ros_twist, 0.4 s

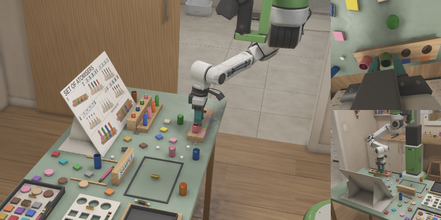R 621 -45 852, 0 0 -100, 7 -100 0, 38. Base. Camera 258 1530 1804, 27 -83 -49, -95 -32 2

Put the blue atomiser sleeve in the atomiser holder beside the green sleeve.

twist: {linear: {x: 0.000, y: 0.002, z: 0.047}, angular: {x: 0.00, y: 0.00, z: 0.00}}
gripper: {position: 0.046}
cmd_vel: {linear: {x: 0.000, y: 0.000}, angular: {z: 0.000}}
